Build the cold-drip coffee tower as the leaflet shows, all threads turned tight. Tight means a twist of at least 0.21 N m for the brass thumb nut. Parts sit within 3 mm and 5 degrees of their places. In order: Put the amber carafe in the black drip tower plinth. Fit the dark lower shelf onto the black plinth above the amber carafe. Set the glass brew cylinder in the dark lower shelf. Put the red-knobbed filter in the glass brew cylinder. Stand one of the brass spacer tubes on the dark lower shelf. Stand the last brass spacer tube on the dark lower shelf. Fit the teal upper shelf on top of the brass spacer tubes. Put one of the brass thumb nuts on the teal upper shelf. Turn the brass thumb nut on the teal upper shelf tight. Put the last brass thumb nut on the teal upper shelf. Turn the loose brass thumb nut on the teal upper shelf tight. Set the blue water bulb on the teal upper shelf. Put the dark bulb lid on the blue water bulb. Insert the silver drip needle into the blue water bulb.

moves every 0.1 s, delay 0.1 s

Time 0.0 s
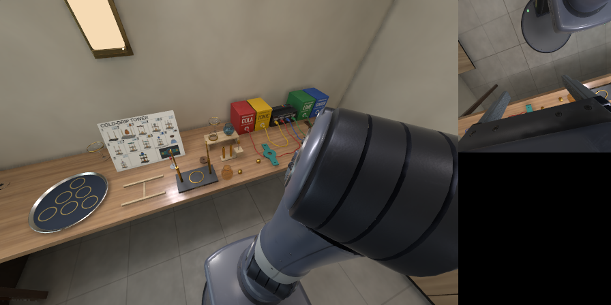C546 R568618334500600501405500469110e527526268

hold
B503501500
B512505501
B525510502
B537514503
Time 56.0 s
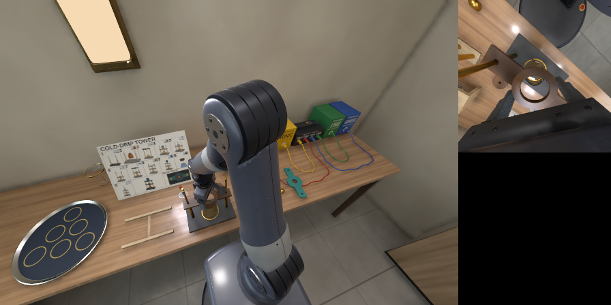C546 R478662337500600501472501404087e507533298

hold
R501500499500499500515
hold
hold
hold
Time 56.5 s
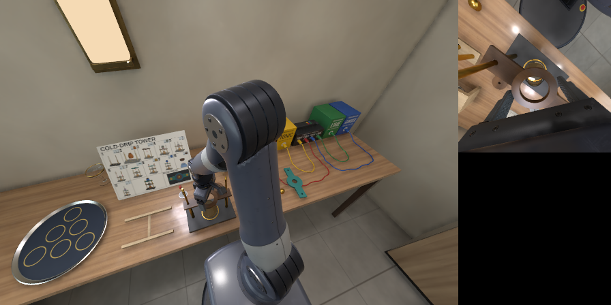C546 R478662337500600501472501404097e507533298

hold
hold
R501486501
R502474506500501501491
R507475521500503501500
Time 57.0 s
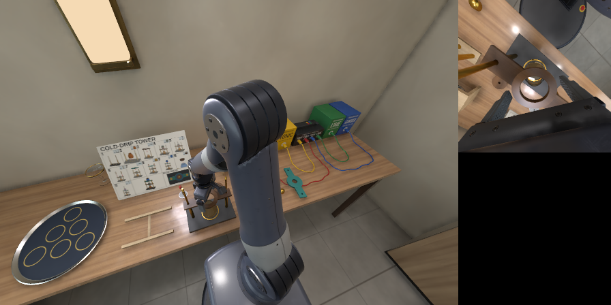C546 R479660337500600500472500404102e508533297

R512485537500505500485
R515494545500506499500
R515500548500506500495
R515504548500506500500
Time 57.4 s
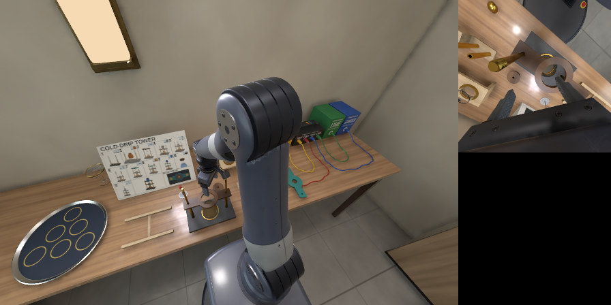C546 R483653350500600500466500406085e512533299

R516506548500506500500
R516508547500506500500
R516510548501506500500
R515511547501506499500
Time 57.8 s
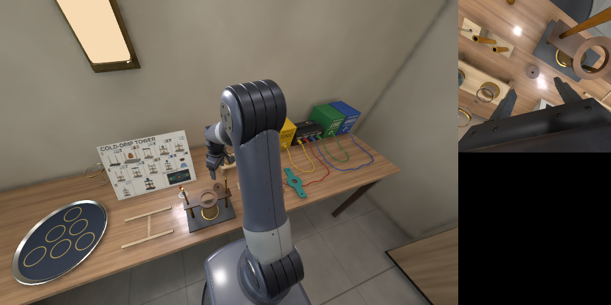C546 R490655371500600500458499409080e512539313

R515511547501506499497
R515512547500506500500
R516512547500506500500
R514512543501506500500
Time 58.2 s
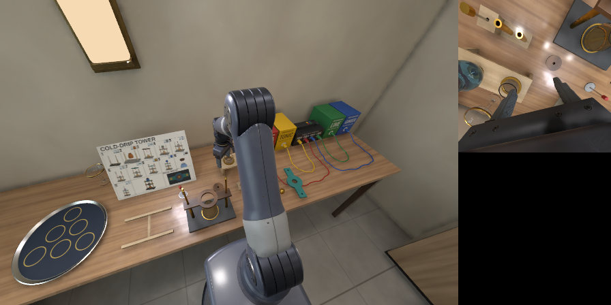C546 R497660392500600499450500413077e513549328

R513512539501505500500
R509513526501504500500
R505512514
R502506505
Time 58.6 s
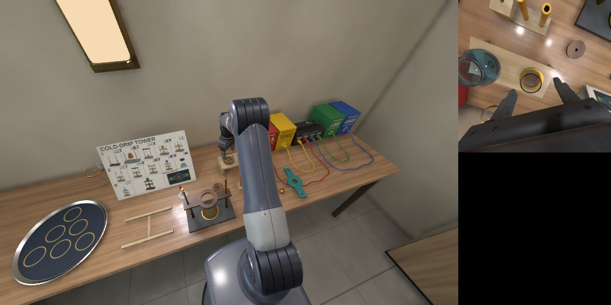C546 R502666408500600499443500418077e514560339

hold
hold
hold
hold
hold
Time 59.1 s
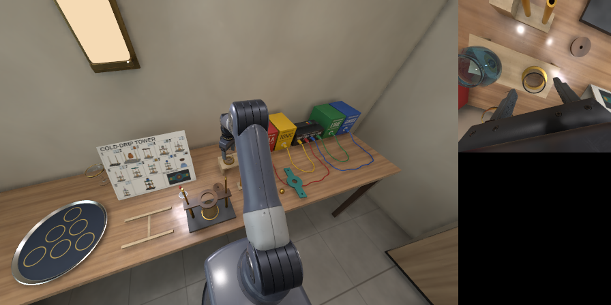C546 R502668410500600500443500418077e515562340

hold
R500499498
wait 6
R501508500
R501517501
R501522501
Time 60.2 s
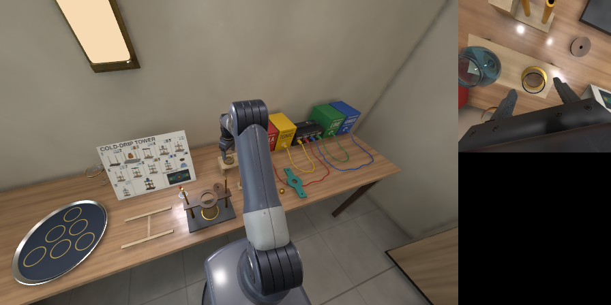C546 R502669410500600500443500418077e514562341

R500522500500500500489
R500518500
R500513499
R501506499
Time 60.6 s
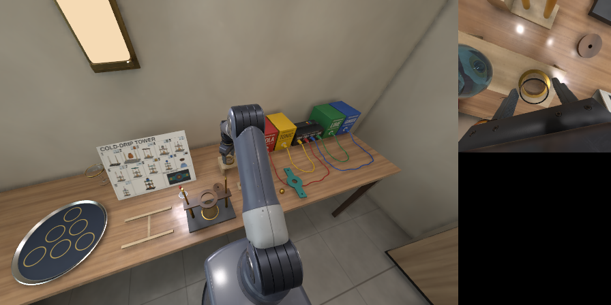C546 R502679410500600500443500418068e514567345

hold
hold
R500499499500500500475
hold
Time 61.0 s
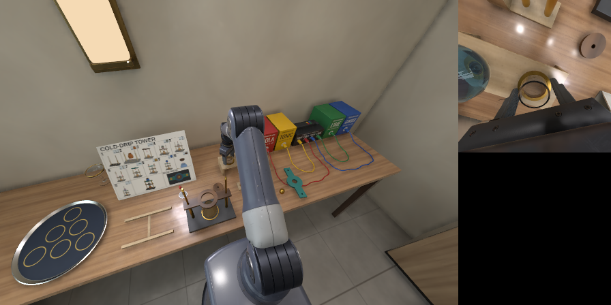C546 R502680410500600500443500418066e514568345

hold
hold
hold
hold
R501489500
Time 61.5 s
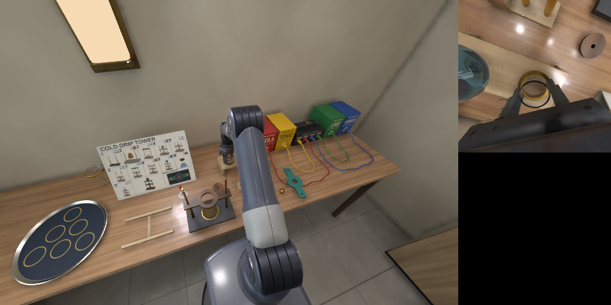C546 R502680410501600500443500418054e514568345

R501478500
R501470499
R500465498
R498460493500502500500
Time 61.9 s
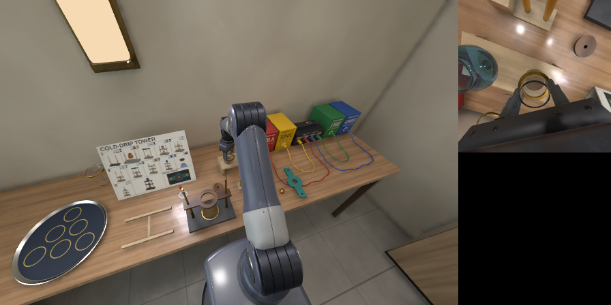C546 R503671410500600500443500418054e514564342

R495458485500504500500
R492466472500507500500
R488476460500510500500
R486483454500511500500
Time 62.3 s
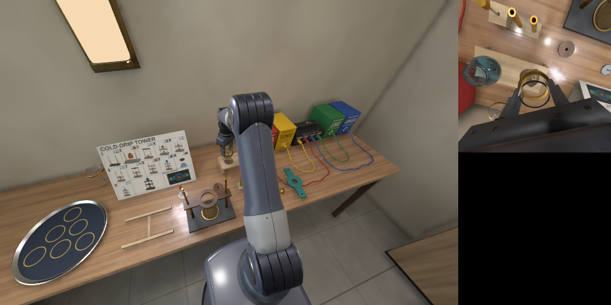C546 R499655401500600500437501423054e514553333

R487484454500511500500
R487484454500512500500
R486484454500512500500
R486484454499511500500
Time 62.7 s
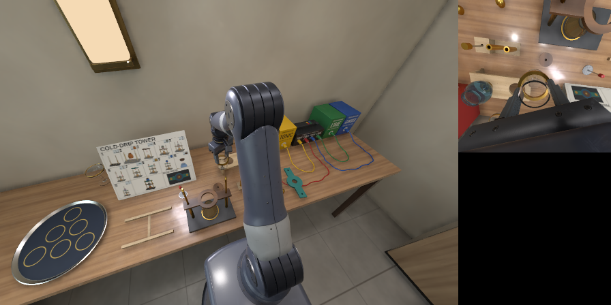C546 R493649382501600501424501435054e513541318

R487483453499511500500
R487483454500512500500
R486484454500512501500
R486484454499511501500
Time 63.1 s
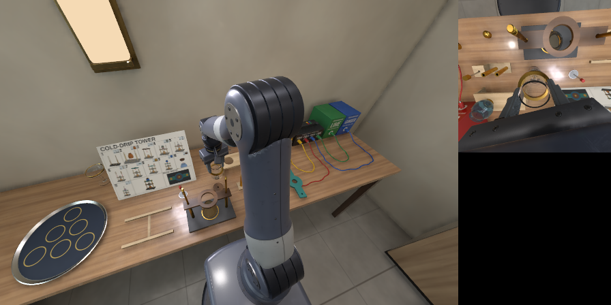C546 R486642362501600501414501449054e514533302

R487484455499511500500
R488486457500511500500
R489489461500510500500
R492496472499507500500
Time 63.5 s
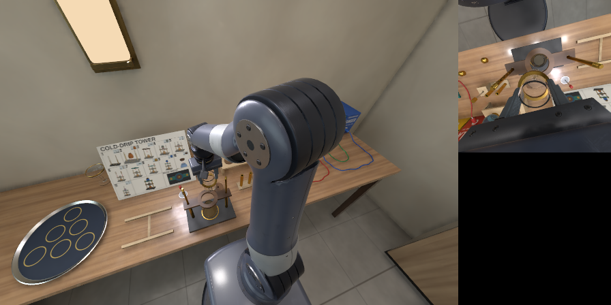C546 R480636343500600501407501464054e518528287

R495503484499504500500
R498504494
hold
hold
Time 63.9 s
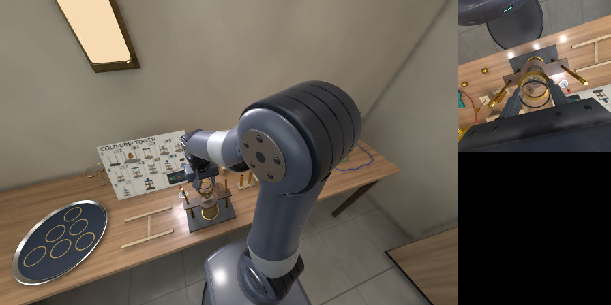C546 R478637337501600500405501469054e519527283

hold
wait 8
R501505500
R501511500500500501500
R500513500
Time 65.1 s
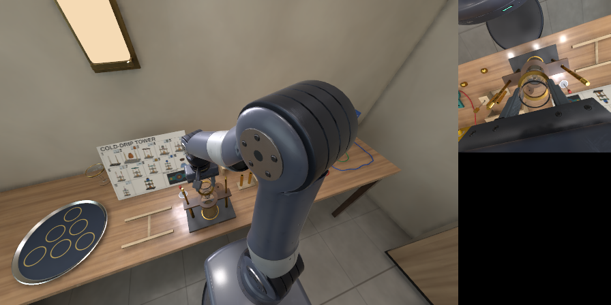C546 R478638337500600500405500469054e518528283

R500512500
R501513500
R501515500
R501516499
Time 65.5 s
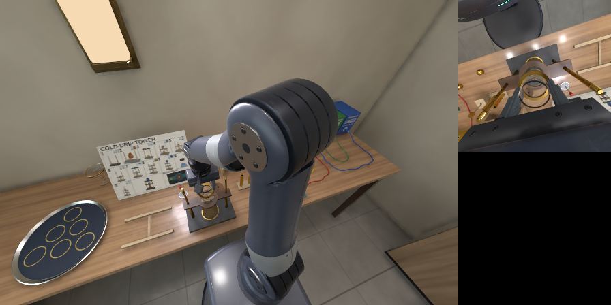C546 R478644337500600500405500469054e516528287

R501515499
R501509500
hold
hold
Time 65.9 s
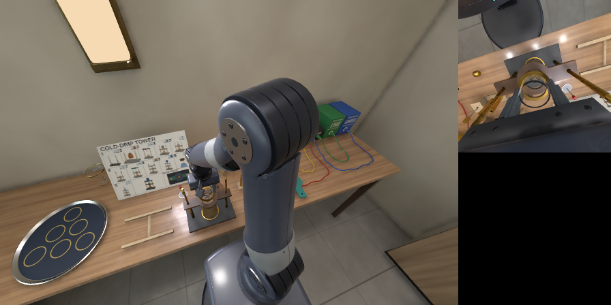C546 R478650337500600500405500469054e513530290

hold
R501508499
R501515499
R500516500
R500512500
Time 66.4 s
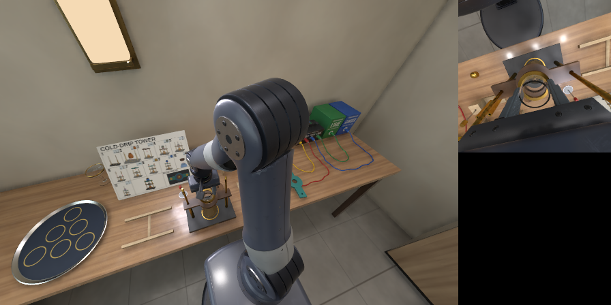C546 R478654337500600500405500469054e511531293

R501508499
R501505499
R501502500
hold
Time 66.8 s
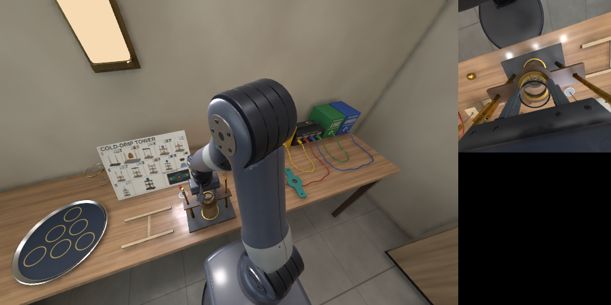C546 R478658337500600500405500469054e509532295

hold
hold
R501500500500500500514
hold
hold
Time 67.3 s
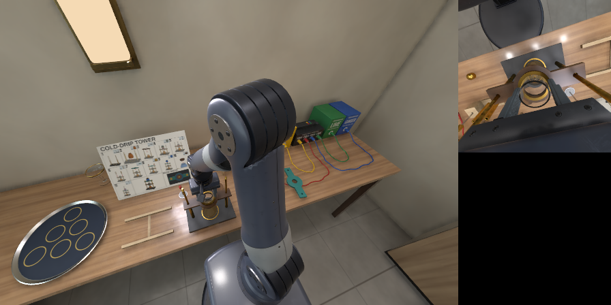C546 R478658337500600500405500469061e509532296

hold
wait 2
R500489500
R499477500500500500495
R494467504
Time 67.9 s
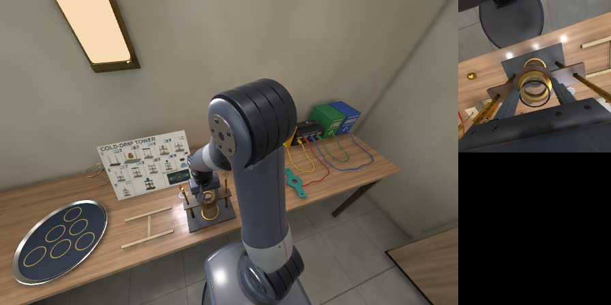C546 R478656337500600500405500469068e510532295

R487464509500500500483
R474474517
R464489524500500500487
R459504528
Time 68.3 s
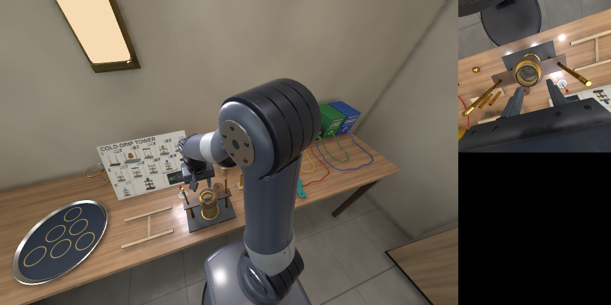C546 R472643341500600500405500469049e512530291

R460513526500500500496
R463522524
R467528522
R471534520
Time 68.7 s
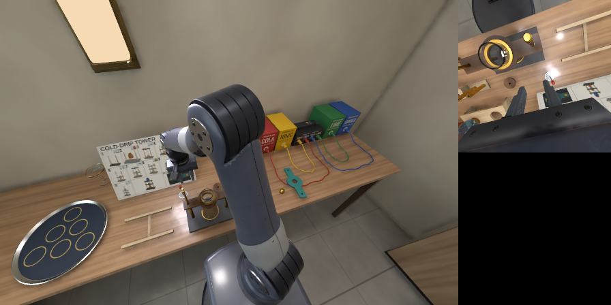C546 R455648352501600499405500469037e499537303

R474537517
R476538515
R480534513
R487527509
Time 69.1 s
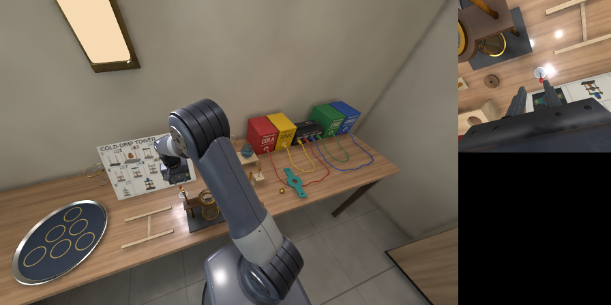C546 R443663360501600499405500469037e486550314

R494519504
R499509501
hold
hold
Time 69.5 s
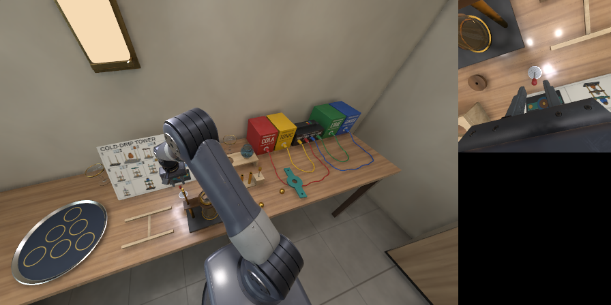C546 R439672363500600500405500469037e481556318

hold
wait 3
R502498499
hold
hold
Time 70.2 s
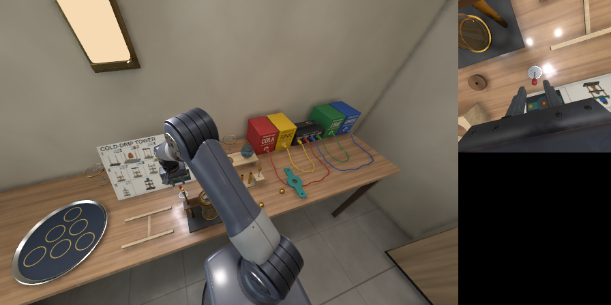C546 R439672363500600500405500469037e481556318

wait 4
R501510500
R501520500500500501488
R501522500
R501516500
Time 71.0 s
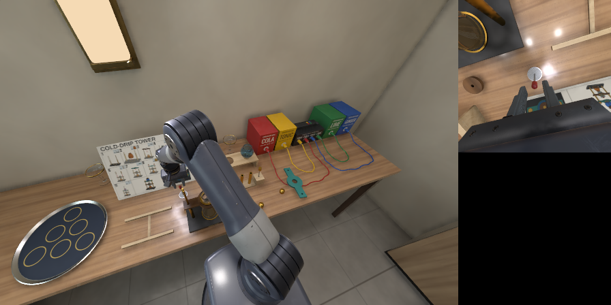C546 R439678363500600500405499469029e480558319

R501508500
hold
R501499499
R501500499501500500475
hold
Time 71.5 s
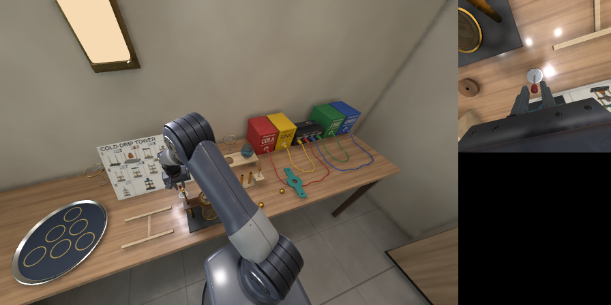C546 R439681363499600500405499469025e479561321

R501499500500500500500
hold
hold
R501499499
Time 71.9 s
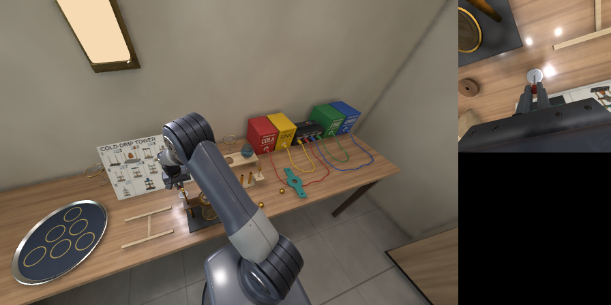C546 R439681363500600500405500469012e479561321

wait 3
R502486499
R503471498
R509461495
R515457491
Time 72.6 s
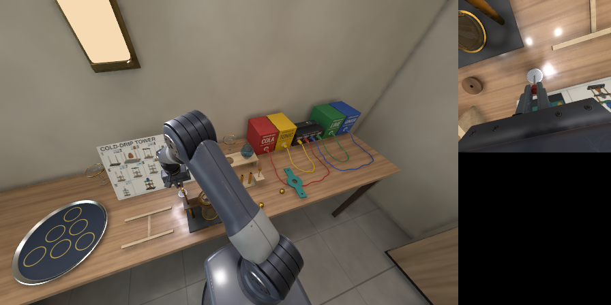C546 R439676363500600500405500469012e481557319

R520456488
R522456486
R523457485
R523458485
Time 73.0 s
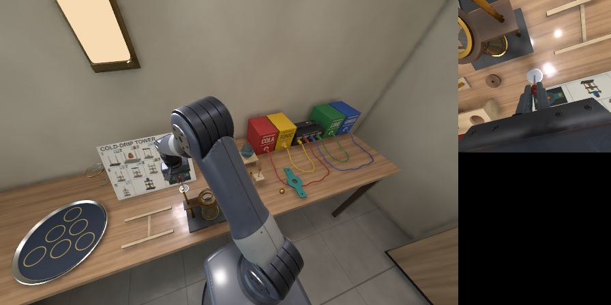C546 R446657358499600500405499469012e491544310

R522459486
R523458485
R524459485
R526461484
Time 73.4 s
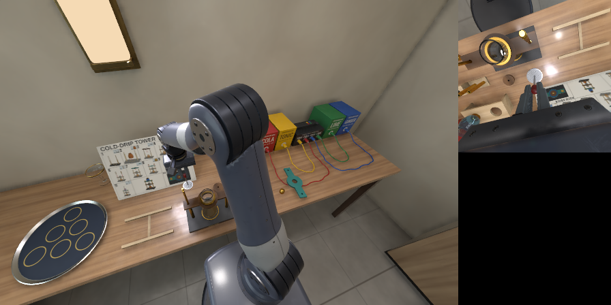C546 R456639352499600500405499469012e503534298

R529465482
R532471479
R534483477
R533496479
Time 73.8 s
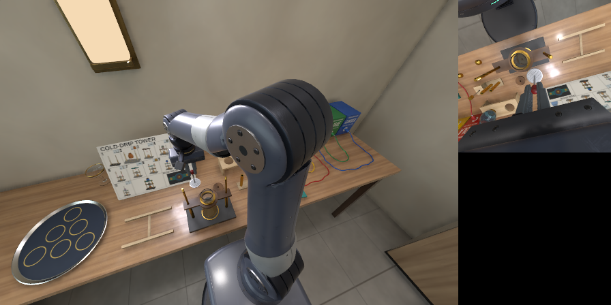C546 R468624344499600501405499469012e516528285

R524504485
R514508492
R506506497
R502502499
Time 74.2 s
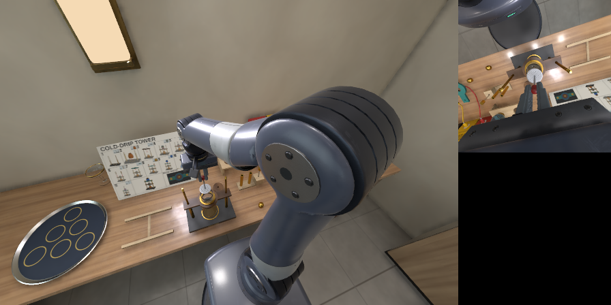C546 R478624337499600500405499469012e523526277

hold
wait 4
R500500501
hold
hold
